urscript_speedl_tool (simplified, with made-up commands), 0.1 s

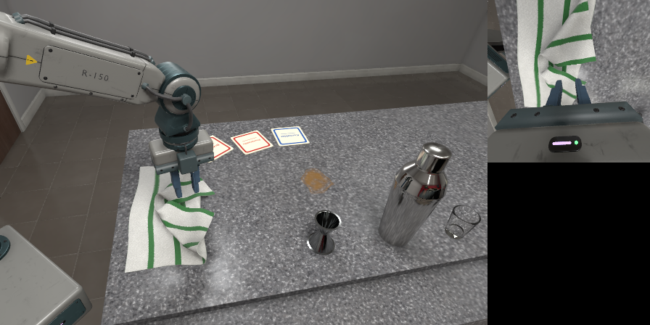R -106 449 470, 1 100 1, 91 -1 42, 25. Camera 518, 2 63 78, 100 -3 0

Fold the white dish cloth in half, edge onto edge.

speedl(in_tool([-0.073, 0.114, 0.010, 0.02, 0.01, -0.48]), a=5)
rq_move(197)
